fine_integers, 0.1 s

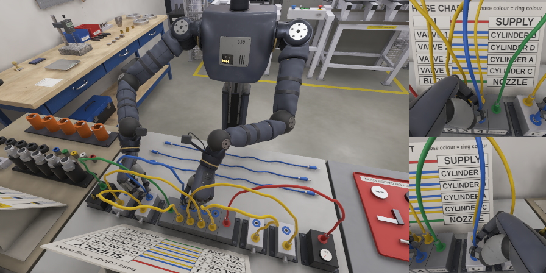R 663 -208 97, 21 57 -79, 94 -33 1, 0, tips 15 36 125, 16 55 126, 7 43 74, -10 41 66, -21 39 60. L 664 -70 95, 19 -55 -81, -95 -32 -1, 0, tips 15 -36 125, 17 -54 126, 6 -44 74, -10 -40 66, -22 -39 59. Base. Camera 940 94 674, -69 -20 -70, -24 97 -4
66337,-20831,9702,-21778,-15430,-7492,0,1527,3631,12472,1629,5506,12594,664,4312,7450,-1031,4062,6608,-2132,3935,5961,66437,-6987,9534,21835,-15765,7101,0,1547,-3612,12481,1668,-5384,12605,585,-4360,7399,-986,-4005,6591,-2170,-3922,5944,0,0,0

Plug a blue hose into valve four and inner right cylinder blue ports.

66249,-20872,8962,-21833,-15600,-7680,0,1538,4290,12318,1730,4867,12400,663,4313,7356,-1036,4060,6619,-2102,3940,5967,66452,-6889,8831,21895,-15961,7365,0,1633,-4780,12135,1874,-4131,12155,586,-4358,7108,-986,-4003,6347,-2073,-3923,5750,7,0,-3
